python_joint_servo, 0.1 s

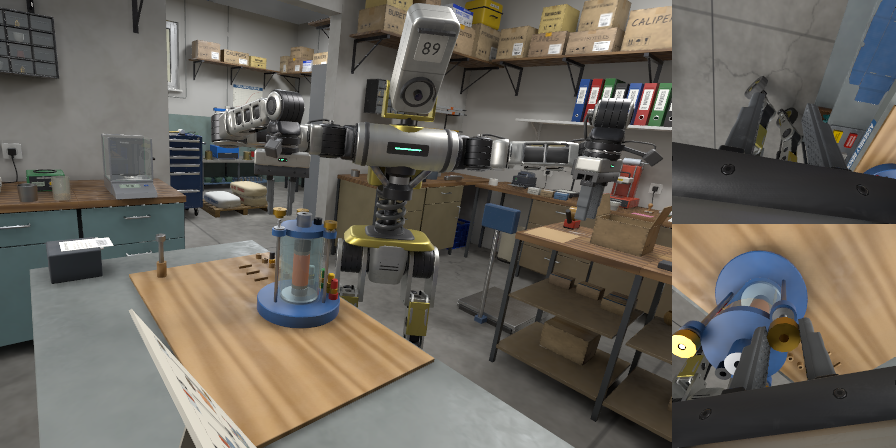R joints 94 64 -79 105 -85 103 -147, 418 -311 1107, 0 0 -100, 15 -99 0, 28. L joints 101 69 -80 103 -81 109 -108, 402 350 1151, 0 0 -100, 59 -81 0, 37. Torso joints 483. Base. Camera 1218 -205 1301, -96 2 -26, 0 100 9
right.servo_j([1.633, 1.125, -1.386, 1.840, -1.480, 1.796, -2.560])
right.gripper.move(0.028)
left.servo_j([1.759, 1.210, -1.392, 1.806, -1.416, 1.902, -1.880])
left.gripper.move(0.037)
torso.move(0.483)
base.move(0.000, 0.000, 0.000)

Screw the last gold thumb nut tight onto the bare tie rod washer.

right.servo_j([1.614, 1.130, -1.393, 1.847, -1.494, 1.774, -2.562])
right.gripper.move(0.020)
